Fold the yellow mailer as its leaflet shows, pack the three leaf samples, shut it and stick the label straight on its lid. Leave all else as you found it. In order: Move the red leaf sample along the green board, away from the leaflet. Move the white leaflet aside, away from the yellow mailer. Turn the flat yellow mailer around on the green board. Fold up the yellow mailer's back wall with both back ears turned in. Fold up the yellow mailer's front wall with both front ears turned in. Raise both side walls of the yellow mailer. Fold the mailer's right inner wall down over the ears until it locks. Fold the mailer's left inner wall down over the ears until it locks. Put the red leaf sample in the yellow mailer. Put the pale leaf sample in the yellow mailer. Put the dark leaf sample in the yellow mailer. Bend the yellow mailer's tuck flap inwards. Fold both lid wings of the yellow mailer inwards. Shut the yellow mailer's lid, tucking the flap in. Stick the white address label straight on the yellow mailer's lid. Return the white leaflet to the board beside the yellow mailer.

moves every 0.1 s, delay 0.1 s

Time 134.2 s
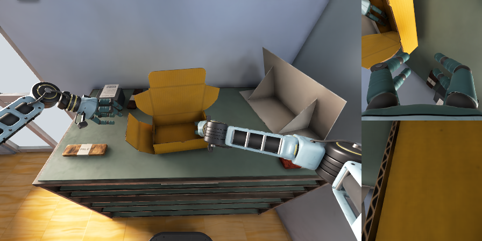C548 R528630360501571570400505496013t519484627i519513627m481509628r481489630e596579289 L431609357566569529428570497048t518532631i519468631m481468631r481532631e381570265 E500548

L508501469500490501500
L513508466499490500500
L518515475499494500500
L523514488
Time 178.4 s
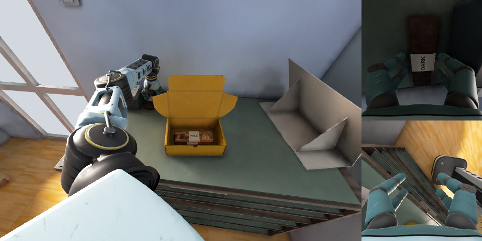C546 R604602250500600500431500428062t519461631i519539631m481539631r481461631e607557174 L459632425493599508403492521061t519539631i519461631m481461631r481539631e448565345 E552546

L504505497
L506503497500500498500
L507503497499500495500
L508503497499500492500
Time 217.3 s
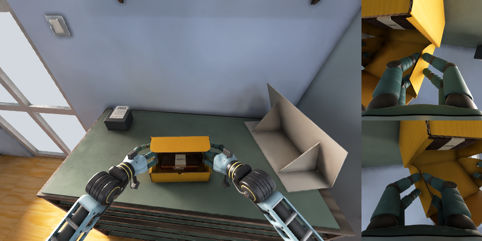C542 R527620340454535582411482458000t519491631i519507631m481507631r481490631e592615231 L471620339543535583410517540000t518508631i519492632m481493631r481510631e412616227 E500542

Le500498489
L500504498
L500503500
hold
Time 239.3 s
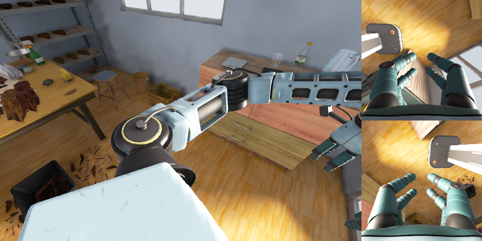C545 R592588264489599496407488464022t519481631i519519631m481519631r481481631e591546190 L599588303502600501593498537021t518518631i519482631m481482631r481518631e532556335 E570545

B527503529
B535505538
B542507544
B546507549
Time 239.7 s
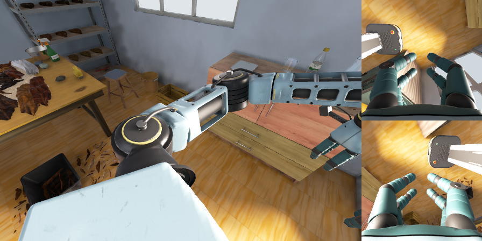C545 R592588265488599496408488464022t519481631i519519631m481519631r481481631e588546189 L599589304502600501593498537021t518518631i519482631m481482631r481518631e532556334 E570545

B548507552
B549507553
B548508552
B546507550
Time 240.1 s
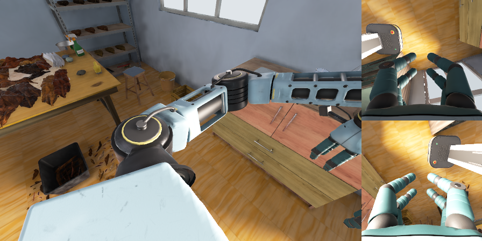C545 R592588265489599496408488464022t519481631i519519631m481519631r481481631e587546189 L599588304502600501593498537021t518518631i519482631m481482631r481518631e532556334 E570545

B542506545
B536505539
B529505531
B521503523
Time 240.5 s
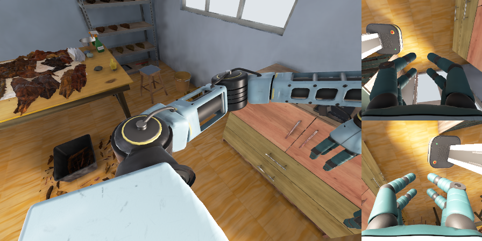C545 R591588264488599495408487464022t519481631i519519631m481519631r481481631e588546189 L598589303502600500593498537021t518518631i519482631m481482631r481518631e531556334 E570545

B512501513
hold
hold
hold
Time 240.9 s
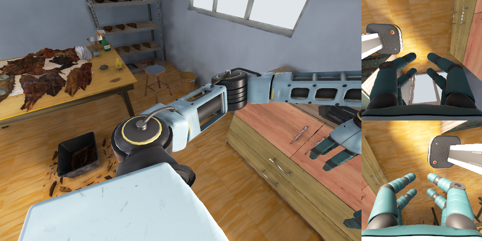C545 R591588264489599495408488464022t519481631i519519631m481519631r481481631e590546191 L598589303502600500593498537021t518518631i519482631m481482631r481518631e531556336 E570545

hold
hold
hold
hold
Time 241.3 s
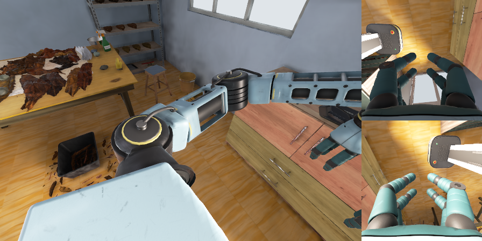C545 R592588265489599495408488464022t519481631i519519631m481519631r481481631e591546192 L599589304502600500593498537021t518518631i519482631m481482631r481518631e532556336 E570545

hold
hold
R499503499e500504501 L499503499e501504499
R500510499e500511501 L500510499e501511499
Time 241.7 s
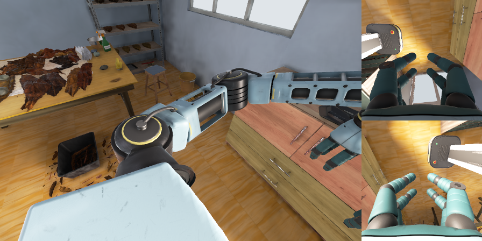C545 R592588265489599496408488464022t519481631i519519631m481519631r481481631e591546192 L599588304502600501593498537021t518518631i519482631m481482631r481518631e532556336 E570545

R499519499e500520501 L499519499e501519499
R499527499e500526501 L499527499e501526499
R499532499e500530501 L499532499e500529500
R499531499e500530501 L499531499e501530499
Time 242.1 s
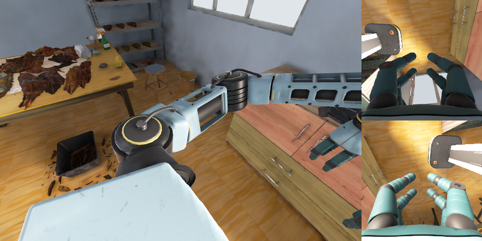C545 R592589265489599495408488464022t519481631i519519631m481519631r481481631e591545192 L599590303502600500593498537021t518518631i519482631m481482631r481518631e532555336 E570545

R499530499e500530501 L499530500e501529499
R499528499e500528501 L499527500e501528499
R499526499e500527501 L499526499e501527499
R499522499e500525502 L499522499e501525499
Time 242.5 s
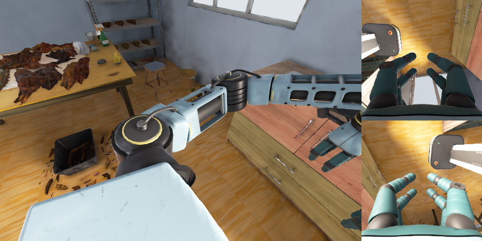C545 R592590265489599495408488464022t519481631i519519631m481519631r481481631e591546192 L599590304502600500593498537021t518518631i519482631m481482631r481518631e532555336 E570545

R499515499e499520502 L499515499e502520498
hold
hold
hold
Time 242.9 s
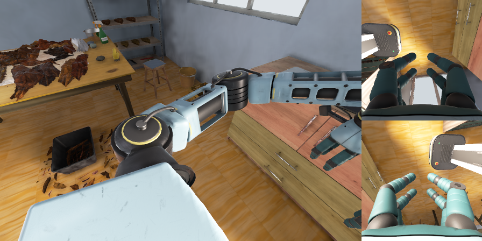C545 R592588265489599495408488464022t519481631i519519631m481519631r481481631e591545192 L599588304502600500593498537021t518518631i519482631m481482631r481518631e532555336 E570545

hold
L499500499
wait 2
E491500
E474499
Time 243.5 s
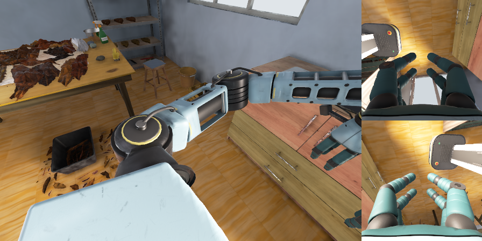C545 R592588265489599495408488464022t519481631i519519631m481519631r481481631e591545192 L599588304502600500593498537021t518518631i519482631m481482631r481518631e532555336 E570545

E450498
E426497
E402495
E380494
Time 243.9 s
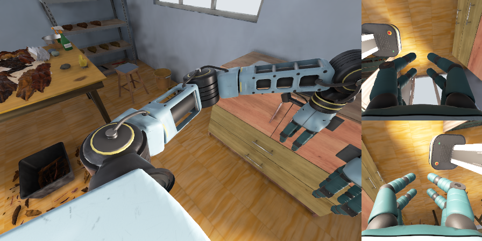C544 R582588284490599493418488444022t519481631i519519631m481519631r481481631e597545213 L580588324502600501582498557021t518518631i519482631m481482631r481518631e508555340 E557544

E361493
E346493
E334493
E325492
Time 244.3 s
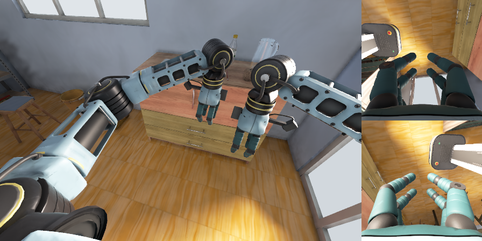C543 R537588321496599489465488407022t519481631i519519631m481519631r481481631e590546272 L513589353501600502535498594021t518518631i519482631m481482631r481518631e444556325 E522543

E321492
E321492
E326492
E334492
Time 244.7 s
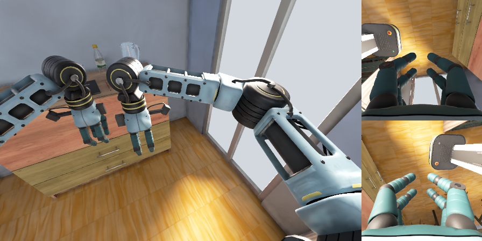C541 R462589321505599489540488409022t519481631i519519631m481519631r481481631e535547323 L423589326499600502459498591021t518518631i519482631m481482631r481518631e394556258 E477541

E346493
E362493
E381494
E403495
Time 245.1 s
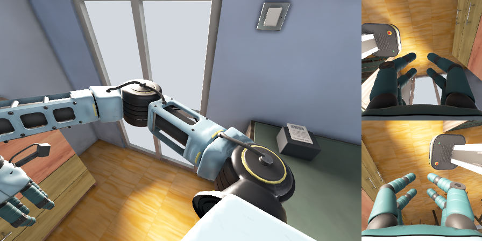C539 R415590278511599494588488454022t519481631i519519631m481519631r481481631e470547325 L380590258498600501411498546021t518518631i519482631m481482631r481518631e399557186 E439539

E427497
E453498
hold
hold
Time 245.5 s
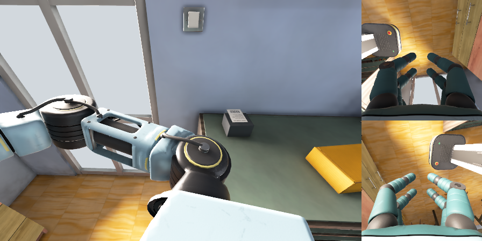C538 R404590250512599498598488483022t519481631i519519631m481519631r481481631e443548311 L378590220498600501401498517021t518518631i519482631m481482631r481518631e418557158 E421538

hold
hold
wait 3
R511526502501506497500
R522552504503513494500
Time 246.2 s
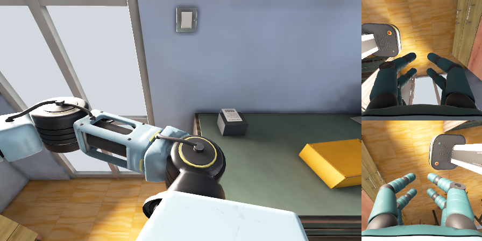C538 R404590248512599498598488485022t519481631i519519631m481519631r481481631e441548310 L378590218498600501401498515021t518518631i519482631m481482631r481518631e419557156 E420538

R530572508504518491500
R533577511505520489500
R534577516506521489500
R535575521507522488500
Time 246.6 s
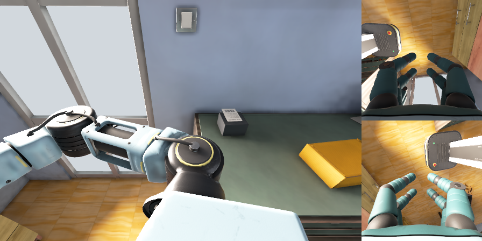C538 R412610250521598499592480467022t519481631i519519631m481519631r481481631e442557314 L378590218498600501401498515021t518518631i519482631m481482631r481518631e419557156 E420538

R535572529508523488500
R536569536509524487500
R536563545511525487500
R536557552513526486500
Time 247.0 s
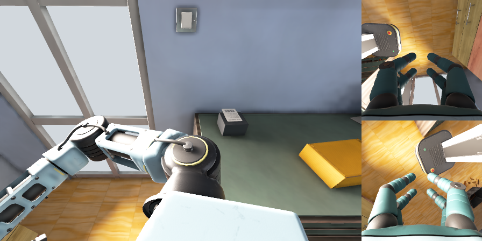C538 R423635258534594501577472442022t519481631i519519631m481519631r481481631e446569321 L378590218498600501401498515021t518518631i519482631m481482631r481518631e419557156 E420538

R535548560515526486500
R535540566516525486500
R534531571517524486500
R533524575518524487500
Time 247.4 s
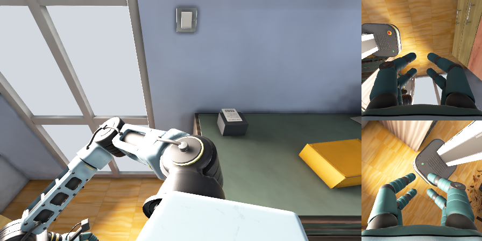C538 R435653278550587502551473418022t519481631i519519631m481519631r481481631e455576330 L378590218498600501401498515021t518518631i519482631m481482631r481518631e419557156 E420538

R532516578519523487500
R532510579519522487500
R531503580520520487500
R531498580520519488500
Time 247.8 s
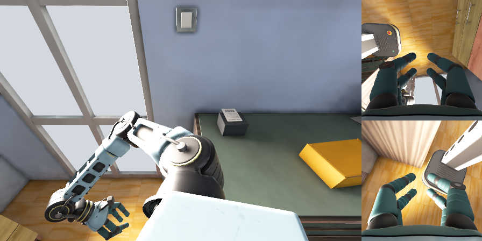C538 R446660303563577503522486404022t519481631i519519631m481519631r481481631e464577340 L378590218498600501401498515021t518518631i519482631m481482631r481518631e419557156 E420538

R531492580521517488500e521489517
R532488579521517488500
R531484579522516488500
R532482578522515489500
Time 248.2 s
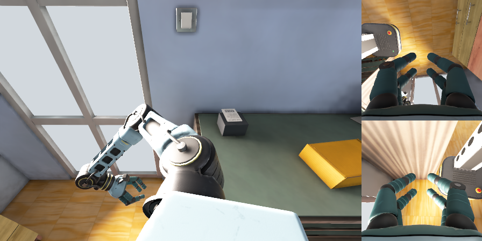C538 R457659331575566505500507400022t519481631i519519631m481519631r481481631e473574346 L378591218498600500401498515021t518518631i519482631m481482631r481518631e419558156 E420538

R533479577523514489500
R534476575523513489500
R536473574523512488500
R537471572524511489500
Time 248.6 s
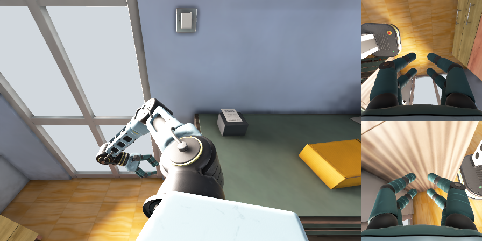C538 R468652357583555506485533407022t519481631i519519631m481519631r481481631e480571350 L378591217498600500401498515021t518518631i519482631m481482631r481518631e419558156 E420538

R539469570525510489500
R541467568525509489500
R545465565526509489500
R547464562526508488500
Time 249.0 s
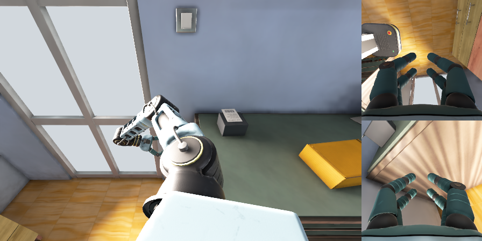C538 R482643381591542507479559422022t519481631i519519631m481519631r481481631e485570353 L378591217498600500401498515021t518518631i519482631m481482631r481518631e419558155 E420538

R551464558527507488500
R554463555528506488500
R558463550528505489500
R562463545529504489500
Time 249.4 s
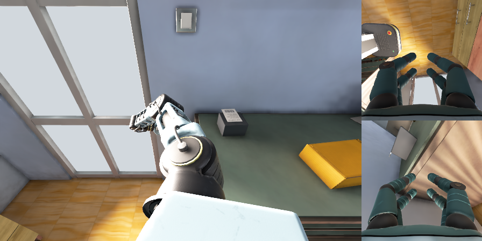C538 R499631402596527508481582446022t519481631i519519631m481519631r481481631e489570354 L378591217498600500401498515021t518518631i519482631m481482631r481518631e419558155 E420538

R566464539529503488500
R569465533529502488500
R570469525528501489500
R568474519525500491500
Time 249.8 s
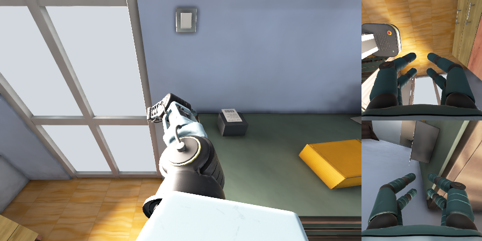C538 R521619416599511509491597477022t519481631i519519631m481519631r481481631e496569355 L378591217498600500401498515021t518518631i519482631m481482631r481518631e419558155 E420538

R562482512517499494500
R552489508
R534495504
hold
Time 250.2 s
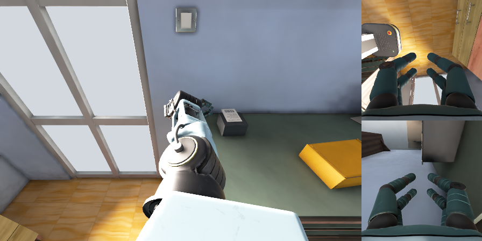C538 R542612422600500510500600500022t519481631i519519631m481519631r481481631e505567356 L377591217498600500401498515021t518518631i519482631m481482631r481518631e419558155 E420538

R505499499500500500500
hold
hold
hold
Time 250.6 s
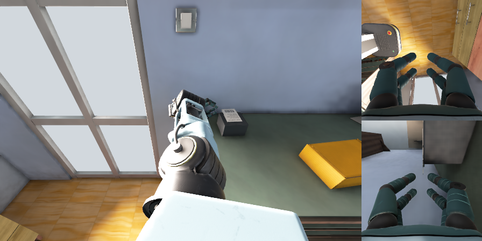C538 R546611422599500510500600500022t519481631i519519631m481519631r481481631e507567356 L377591217498600500401498515021t518518631i519482631m481482631r481518631e419558155 E420538

R501499499
R502499499t500504500i500496500m500496500r500504500
R509499499t500506498i500491498m500490497r500510497
R516500500t500503500i500497500m500497500r500503500
R522500500t500507498i500489497m500488496r500511496
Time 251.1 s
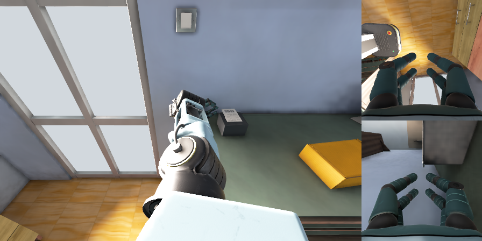C538 R548612422599500510500600500013t519485630i519514630m481514630r481487630e507567356 L377591217498600500401498515021t518518631i519482631m481482631r481518631e419558155 E420538

R524500501t500498501i500502501m500501501r500498501
R525500500t500499501m500503501
R524500501i500505502
R517500500
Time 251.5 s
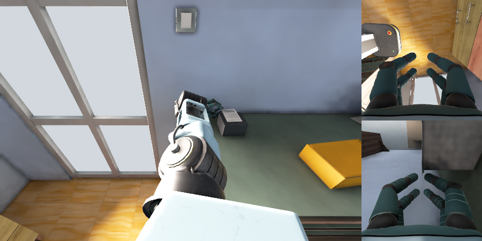C538 R555612423599500510500600500012t519485631i519514630m481513630r481487630e509567356 L377591217498600500401498515021t518518631i519482631m481482631r481518631e419558155 E420538

R509499499
hold
hold
hold
